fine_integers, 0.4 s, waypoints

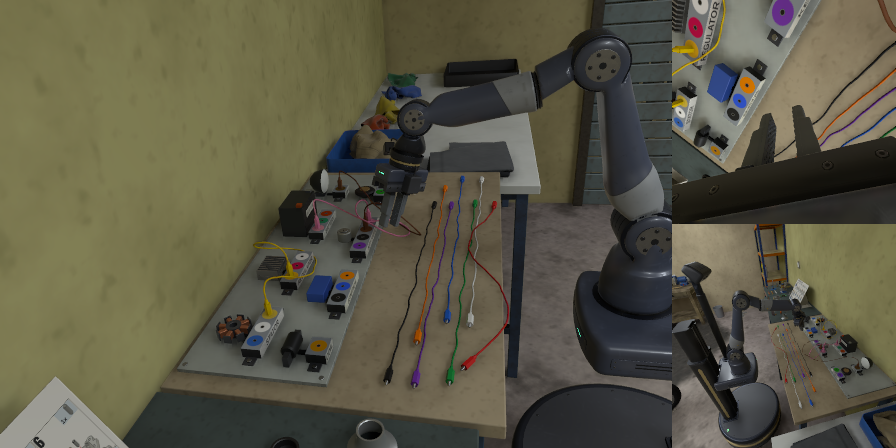R 572 66 136, 27 20 -94, -60 -73 -33, 21. Base. Camera 372 1089 684, 26 -85 -46, -96 -24 -11
57242,6600,13553,-26700,9779,-2703,2126,0,0,0

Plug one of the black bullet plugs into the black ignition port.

55217,17596,13297,-23675,13189,1314,2126,-7,21,3
